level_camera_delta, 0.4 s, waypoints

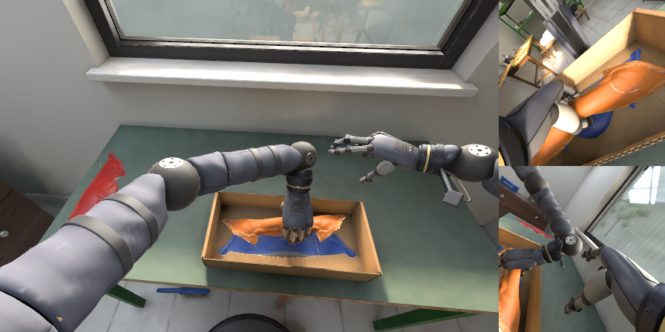R 250 430 362, -51 82 27, -72 -57 38, 96, tips 15 -12 123, 24 106 124, 6 106 125, -10 40 66, -21 39 59. L 105 607 274, 0 100 0, 8 0 100, 23, tips 21 -27 125, 21 -65 125, 4 -65 126, -13 -65 122, -28 -67 110. Base. Head 0 50. Camera 1421, 0 77 64, 100 0 0

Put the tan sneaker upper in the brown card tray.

R500500500t500500500i500501500m500500500r500500501l500500501 L500499500500500500526t492516499i500481500m500483499r500485500l500485500 B500500500
